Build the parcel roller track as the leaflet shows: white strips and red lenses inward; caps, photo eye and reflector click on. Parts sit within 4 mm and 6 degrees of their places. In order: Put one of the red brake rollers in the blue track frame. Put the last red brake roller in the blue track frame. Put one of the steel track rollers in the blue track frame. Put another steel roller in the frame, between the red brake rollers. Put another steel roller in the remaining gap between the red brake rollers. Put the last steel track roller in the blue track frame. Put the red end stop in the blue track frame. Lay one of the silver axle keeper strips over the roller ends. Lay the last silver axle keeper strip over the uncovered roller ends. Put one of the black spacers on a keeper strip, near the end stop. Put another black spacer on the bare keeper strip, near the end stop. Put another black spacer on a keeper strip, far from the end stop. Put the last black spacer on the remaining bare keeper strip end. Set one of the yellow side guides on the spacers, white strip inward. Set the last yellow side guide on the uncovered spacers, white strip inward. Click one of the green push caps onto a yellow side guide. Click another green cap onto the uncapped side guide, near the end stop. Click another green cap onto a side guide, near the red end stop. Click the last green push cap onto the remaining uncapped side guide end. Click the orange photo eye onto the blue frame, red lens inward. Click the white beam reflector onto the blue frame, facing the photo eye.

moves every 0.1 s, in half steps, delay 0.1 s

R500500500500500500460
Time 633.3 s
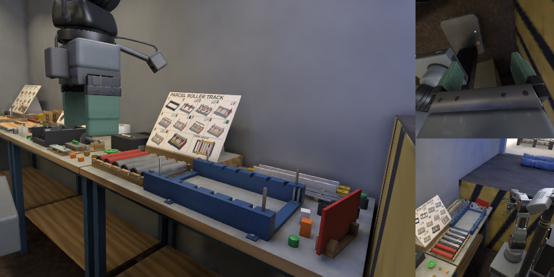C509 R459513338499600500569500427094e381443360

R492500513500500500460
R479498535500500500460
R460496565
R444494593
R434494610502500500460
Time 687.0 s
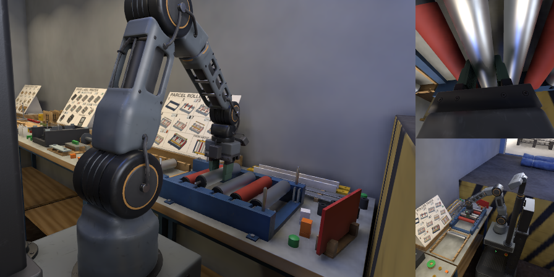C509 R514560430500600499580500440037e477460372

R500510500
R500510500
R500512500
R500512500
hold
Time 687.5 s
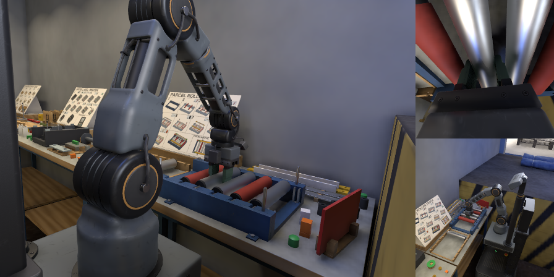C509 R514563430500600500580500440037e478461374

hold
R500500500
hold
hold
R500502500500500500510
R500502500500500500507
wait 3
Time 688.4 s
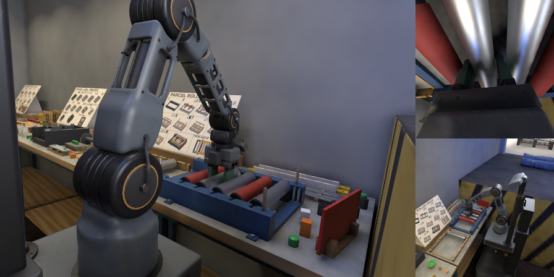C509 R514564430500600499580500440047e479461374

hold
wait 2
R500474500
R496450501
R478438515
R453442534
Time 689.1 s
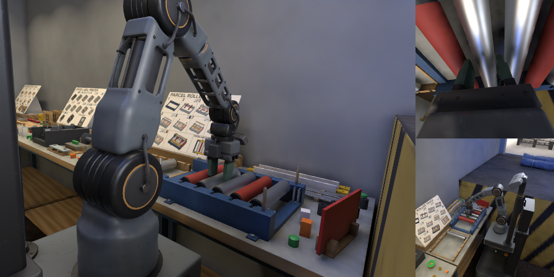C509 R513557430500600500580500440044e477460371

R423460556
R401482569
R392500575
R392506577
R392510577
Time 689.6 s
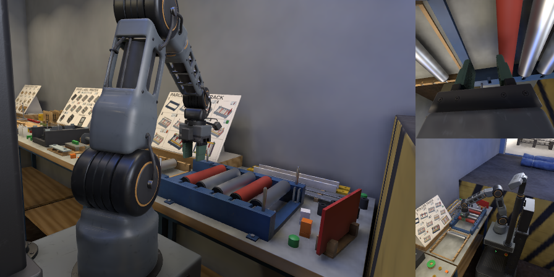C509 R489550448501600499580499440044e471460374

R392512575
R397514572
R406516567
R421520555
R441524542
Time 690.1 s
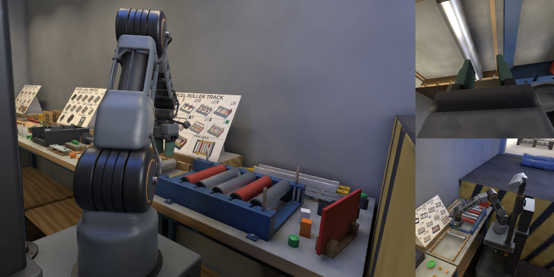C509 R462553467501600499580499440044e465466390

R466526523
R488524510
R498514502
hold
hold
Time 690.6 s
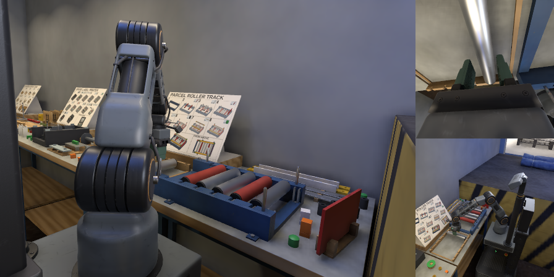C509 R455558472500600499580499440044e462471397

hold
R502514500
R502530500
R502538500
R500538500502500500500
R500532500
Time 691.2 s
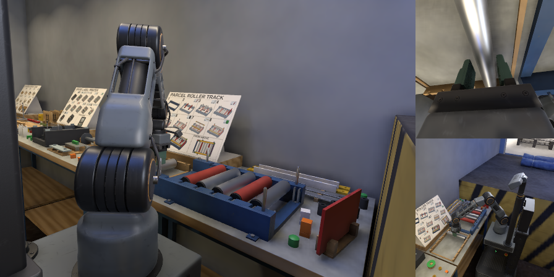C509 R456564472500600499580499440044e461472399

R500524500500500500460
R500514500500500500460
R500506500500500500460
hold
hold
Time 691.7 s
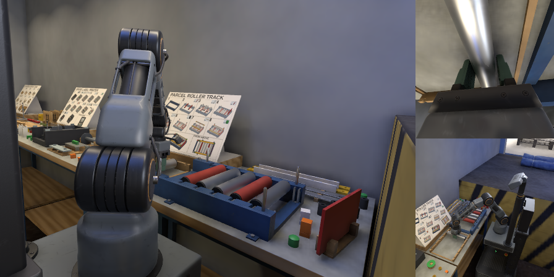C509 R456569472500600500580500440044e461474401

hold
hold
R500500500500500500461
hold
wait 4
R500478500
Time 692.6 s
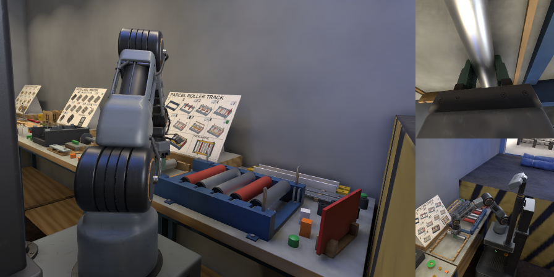C509 R456570472500600500580500440037e461474401

R503452496
R516428488
R534416477
R558408462
R576406448
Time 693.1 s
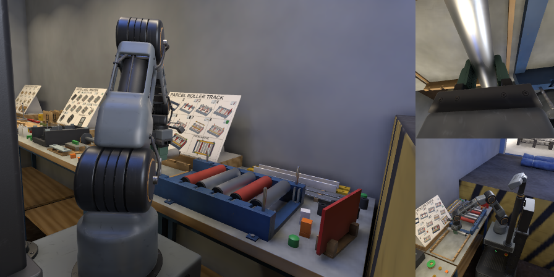C509 R459556469500600500580500440037e463468393

R585406441
R588414438
R590444438
R587484440
R567544455
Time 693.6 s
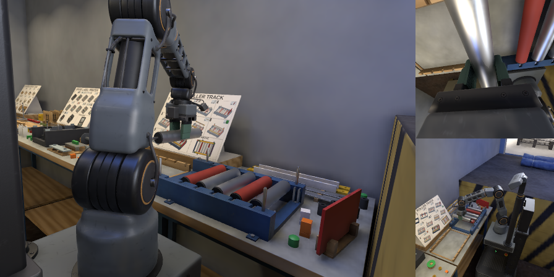C509 R481534454500600501580501440037e469460373

R540592473
R518600488
R507582495
R503554496
R500532498
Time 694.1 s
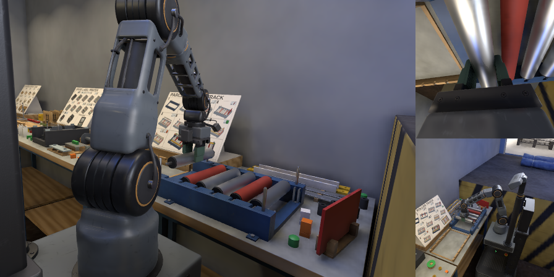C509 R492553446500600500580500440037e472461376

R500514500
hold
hold
hold
R500502500
R500508500498500500500
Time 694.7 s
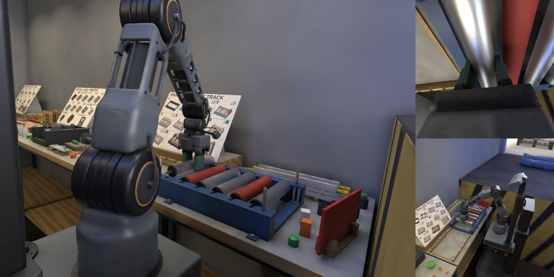C509 R492558446500600500580500440037e472462378

R500512500
R500510500
R500510500
R500510500
R500512500
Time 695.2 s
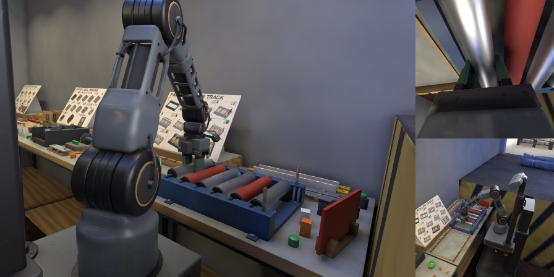C509 R492561446500600499580499440037e473463380

R500512500
R500508500
hold
hold
R500502498500500500510
R500502498500500500507
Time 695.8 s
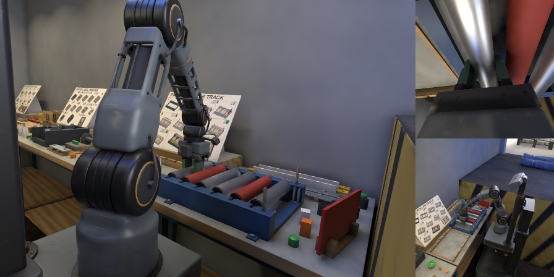C509 R492564446500600499580499440037e473463381

hold
hold
hold
hold
R500476500
R505452497
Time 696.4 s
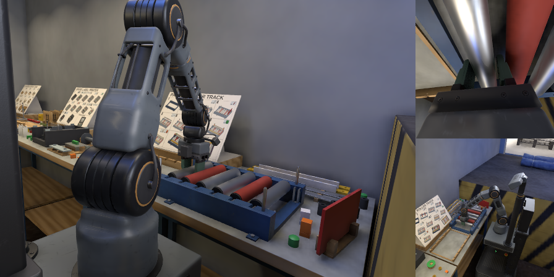C509 R492563446500600499580499440044e473463381

R521440481
R544442462500502500473
R569454441500504500500
R587470426500506500500
R595480417498508500500
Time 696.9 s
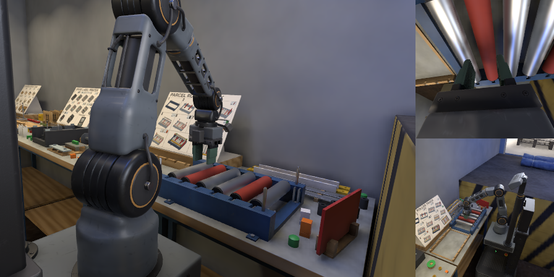C509 R503549436500600500579500439044e472459370

R597484415498508500500
R597486415498508500500
R597486415498508500500
R599486415500508498500
R599488415500508498500
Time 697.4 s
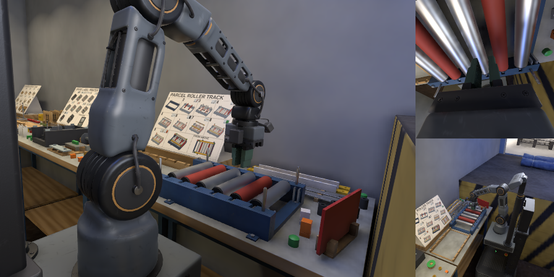C509 R530545413499600500574501433017e474458361

R597488413498508500500
R599486413498508500500
R599486415498508498500
R597490417498508498500
R592492420498508500500
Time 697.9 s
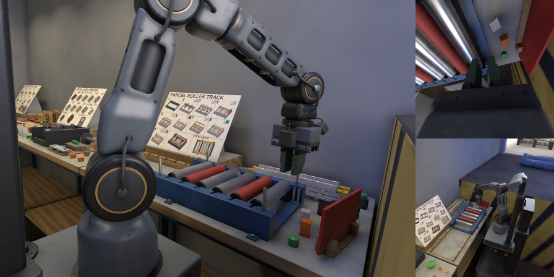C509 R556541390499600501569501427017e482459360

R587496426498506500500
R574504438
R555512453498502498500
R530518474
R512518490
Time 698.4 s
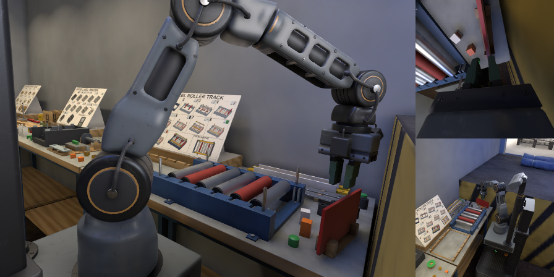C509 R575541373499600500566501425017e496464359

R504512499
hold
hold
hold
R498514500
R498528500
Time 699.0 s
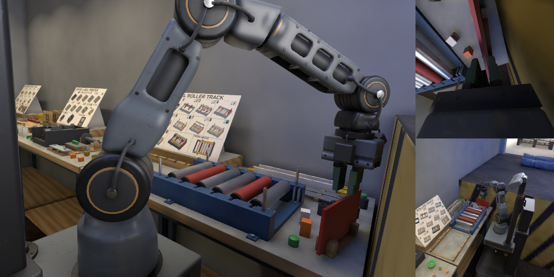C509 R576543373500600500566500425017e498465359

R500536500
R500536500
R500530500
R500520500500502500483
R500512500
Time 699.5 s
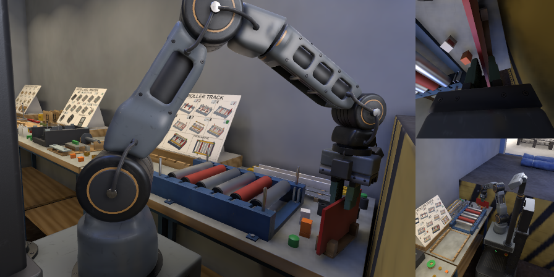C509 R576552373500600500566500425017e500466359

R500506500
hold
hold
R500500500
hold
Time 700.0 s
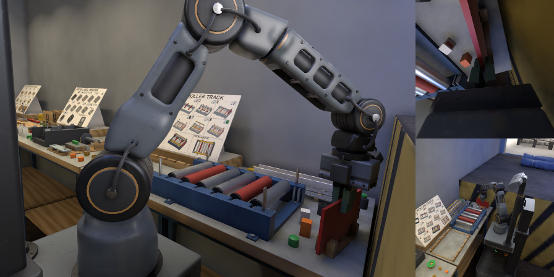C509 R576554373500600500565500424006e501466359

hold
R500478500
R500454502
R495430505500496500500
R490418513500492500500
R468424542500488500500
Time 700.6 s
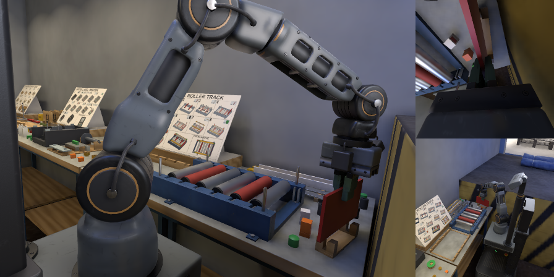C509 R575545373499600500566500425006e498465359

R443442571500482500500
R431472587500480500500
R431500589502480500500
R443518577502484500500
R458524557500490500500
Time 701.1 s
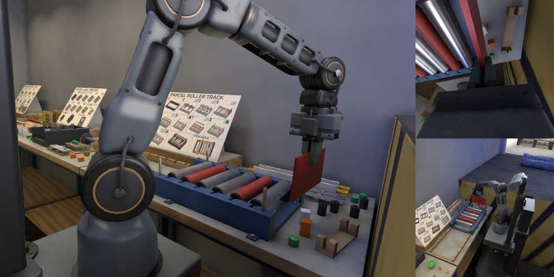C509 R561534391500600500577500436006e486461361

R475526531
R490522511502498500500
R498512502
hold
hold
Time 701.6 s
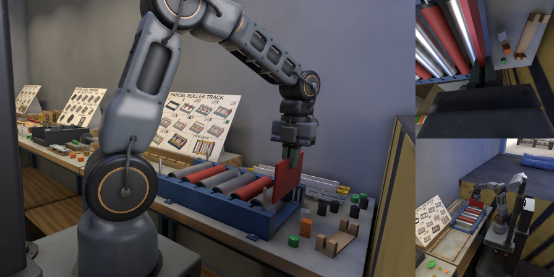C509 R555539399500600500580500440006e484460363

hold
R502506500
R502512500498498500500
R502512500
R500510502500500500500
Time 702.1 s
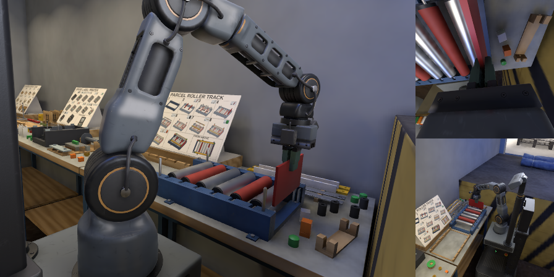C509 R555541399500600499581500441006e485461363

R500510500
R500514500
R502520502
R501528504
R503540507
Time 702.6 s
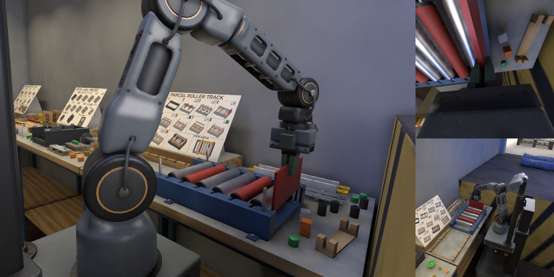C509 R555544399501600501580500440006e485461363

R507544507
R509538509
R508534511
R508528511
R509528509
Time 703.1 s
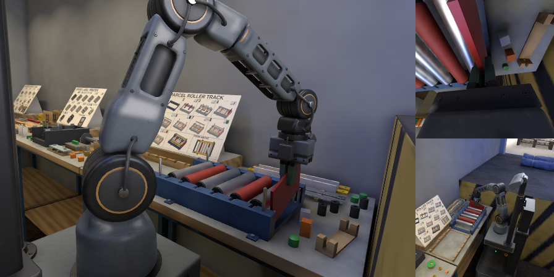C509 R554550398500600500580500440006e488462365

hold
hold
hold
hold
hold
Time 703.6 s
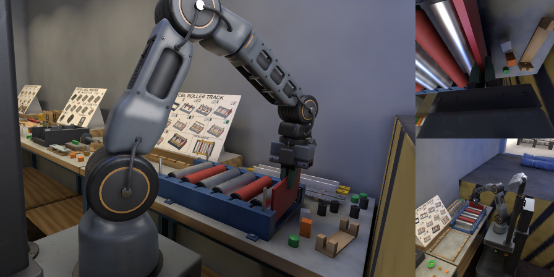C509 R555553400499600498580500441006e490463366

R500504500502500498500
R500502500
R500496500
R500488500500500500500
R502478500
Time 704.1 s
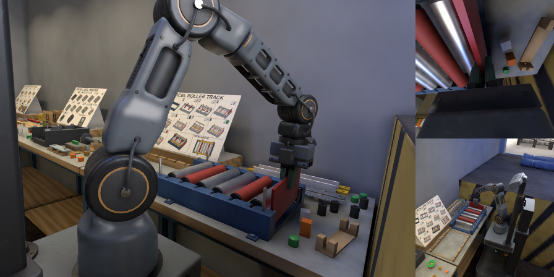C509 R555552400499600499580500441006e490462366

R502472502
R500468500
R500466500
R500466500
R500468500
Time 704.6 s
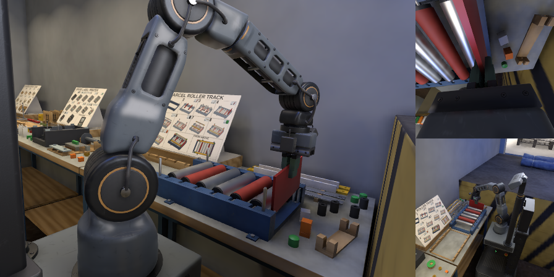C509 R555544400499600499580500440006e487461365

R500472500
R500476500
R500486500
hold
hold
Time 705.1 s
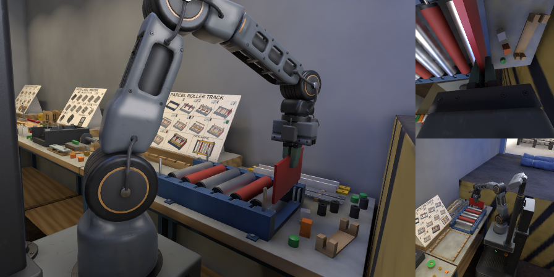C509 R555539400499600498580500440006e485461364

R500504500493500505500
R498508500489500508500
R500514502491500507500
R498516500
R500514500
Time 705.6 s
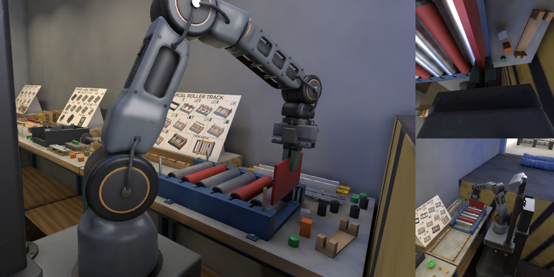C509 R555542400494600492580500440006e488462366

R500510500
R500510500
R500512500
R500516500
R500522500
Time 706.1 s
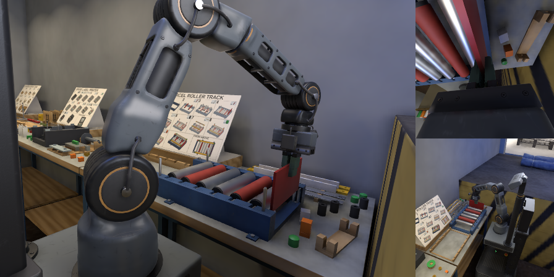C509 R555546400494600493580500440006e490462366

R500526500
R500526500
R500524500
R500522500
R500516500
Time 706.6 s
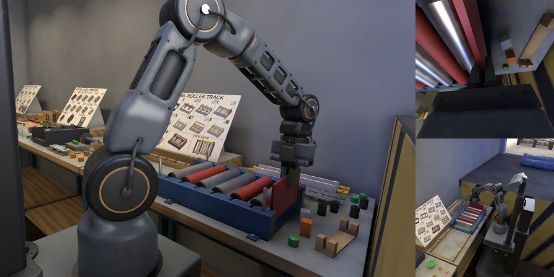C509 R555553400494600493580500440006e492464368

R500508498
hold
R500500500
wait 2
R500502500502500500510
R500502500502500500509
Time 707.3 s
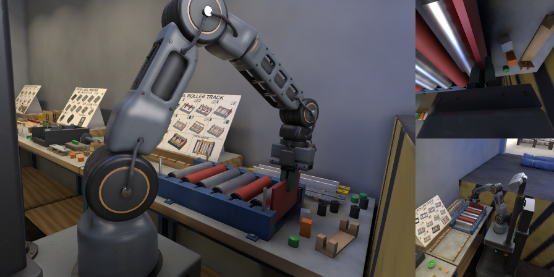C509 R555555400494600492580500440006e493464368

hold
hold
hold
hold
hold
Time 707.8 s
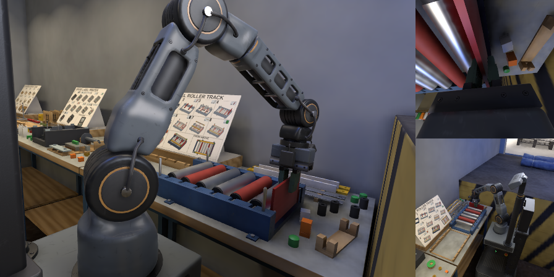C509 R555555400494600493580501440015e493464368

hold
hold
R500476500
R500450502500498500500
R504432515500488500500
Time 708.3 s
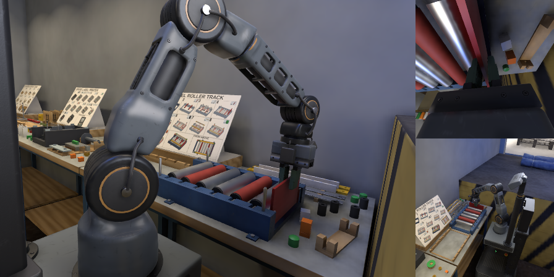C509 R555551400494600493580501441015e492464368

R511426536502472500503
R522444574502448498500
R529468605504424499500
R532488614504412499500
R531502609506410499500
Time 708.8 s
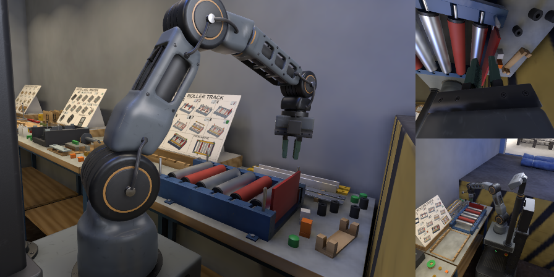C509 R561537418498600494599501484018e494465372

R527520605506408501500
R526540599506408501500
R522566584506414501500
R517584563506424501500
R511586538504442501500
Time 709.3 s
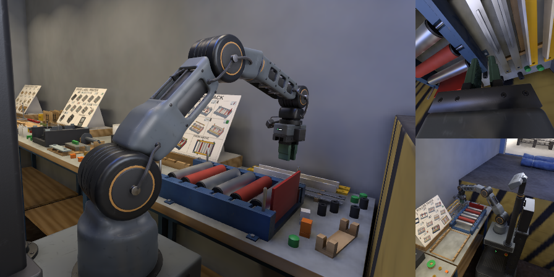C509 R568547444500600498578501562018e505478388

R506574517502460500500
R501552504502478500500
R500532502
R500514500
R500504500500500500500
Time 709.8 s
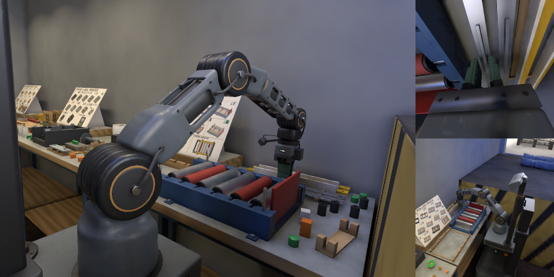C509 R569562447500600500560500580018e510485393

hold
hold
R498508500
R498516500
R500522500
R500522500
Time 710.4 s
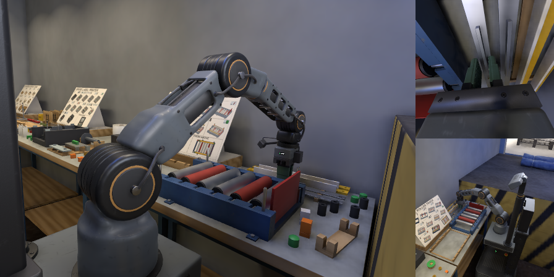C509 R569564447500600500560500580018e510486394

R500518500
R500512500500500500482
R500508500
hold
hold
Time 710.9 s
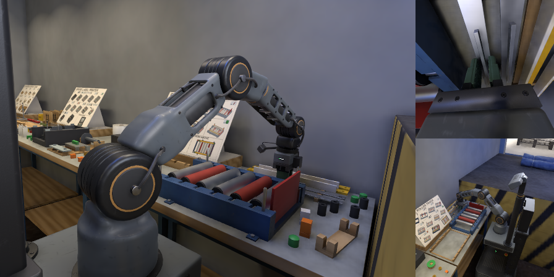C509 R569568447500600500560500580018e511487394

R500500500
hold
hold
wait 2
R500480500
R500456500
